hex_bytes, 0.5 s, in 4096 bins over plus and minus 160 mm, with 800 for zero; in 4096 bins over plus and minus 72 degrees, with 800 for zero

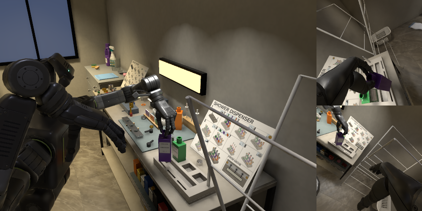R -158 305 482, 0 100 0, 90 0 43, 96, tips 15 -12 123, 21 106 124, 4 106 125, -13 107 122, -28 104 102. L 16 499 931, -1 100 -1, -67 1 74, 18, tips 15 -31 124, 24 -63 125, 6 -64 125, -10 -43 56, -22 -41 51. Base. Camera 736, -1 37 93, 100 2 0

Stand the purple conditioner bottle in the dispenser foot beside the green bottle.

7FF80480180080080000080080080080080080080080080080080080080080080070B6788A4801801A1BFA9800800800800800800800800800800800800800800800800800800
